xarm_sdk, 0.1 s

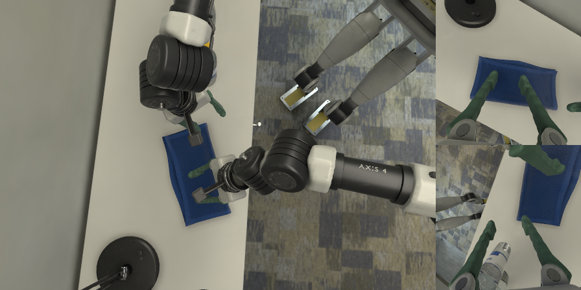R 647 -155 105, -21 24 -95, 96 -14 -25, 63. L 777 -37 73, 47 -23 -85, -41 -91 2, 52. Camera 741 -12 859, -9 -10 -99, -76 65 1
right.set_servo_cartesian([647.1, -155.0, 105.0, -165.2, -11.3, 78.5])
right.set_gripper_position(434)
left.set_servo_cartesian([776.9, -36.9, 73.0, 178.6, -31.7, -23.7])
left.set_gripper_position(355)

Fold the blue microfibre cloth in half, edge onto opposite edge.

right.set_servo_cartesian([614.2, -161.4, 115.4, -158.5, -15.1, 80.0])
right.set_gripper_position(468)
left.set_servo_cartesian([761.4, -67.9, 64.8, 179.8, -33.6, -25.4])
